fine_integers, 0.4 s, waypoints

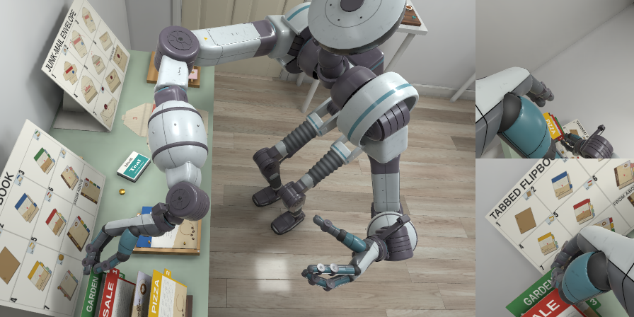R 965 219 955, 72 56 -41, 47 -83 -31, 0, tips 27 76 139, 30 98 155, 6 93 154. L 516 419 1033, 65 -76 8, -75 -65 -13, 119, tips 21 13 152, 30 -130 154, 6 -130 154. Base. Camera 929 508 1773, -41 -42 -81, -84 52 15
96549,21917,95547,-22470,-3611,-12836,0,2734,7588,13945,3003,9770,15465,573,9284,15421,51553,41889,103257,16110,-8805,18556,11900,2134,1350,15194,2995,-12956,15362,579,-13006,15449,0,0,0

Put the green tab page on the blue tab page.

96630,21704,95599,-22475,-3587,-12873,1028,2702,6192,14812,2999,9733,15389,575,9289,15417,51539,41841,103280,16112,-8811,18556,11900,2134,1348,15194,2996,-12955,15362,579,-13005,15449,-2,-22,-13
